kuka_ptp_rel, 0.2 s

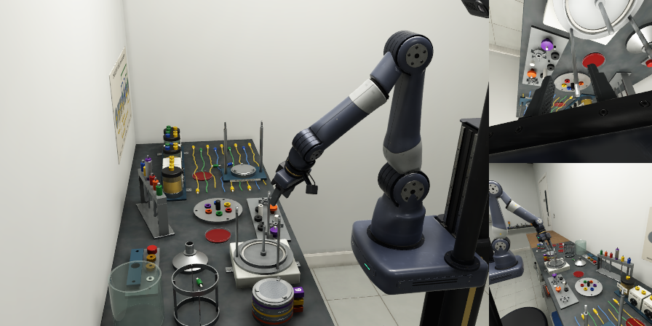R joints 0 11 118 -37 42 77, 391 -90 1066, 23 -40 -89, 79 61 -8, 49. Torso joints 582. Base. Camera 673 1135 1713, -13 -91 -39, -99 14 0

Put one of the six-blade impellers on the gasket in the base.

PTP_REL {A1 9.65, A2 -5.01, A3 -2.18, A4 11.55, A5 -0.89, A6 -27.49}
GRIP(65.9)
